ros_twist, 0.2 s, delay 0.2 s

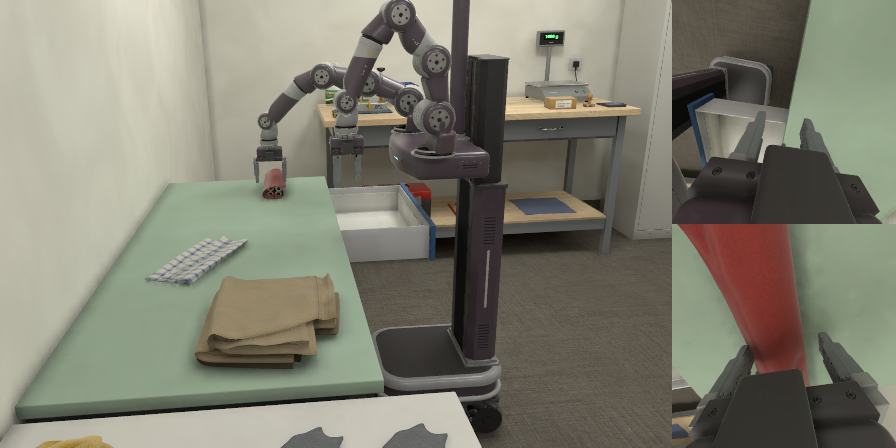R 572 -322 191, 0 0 -100, 100 -1 0, 94. L 321 206 319, -1 1 -100, 100 -1 -1, 51. Base. Camera 465 1915 759, -6 -94 -32, -100 7 -2

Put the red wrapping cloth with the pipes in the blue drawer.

right_twist: {linear: {x: -0.001, y: 0.002, z: -0.033}, angular: {x: -0.02, y: -0.02, z: 0.00}}
right_gripper: {position: 0.094}
left_twist: {linear: {x: 0.000, y: 0.000, z: 0.000}, angular: {x: 0.00, y: 0.00, z: 0.00}}
left_gripper: {position: 0.051}
cmd_vel: {linear: {x: 0.000, y: 0.000}, angular: {z: 0.00}}
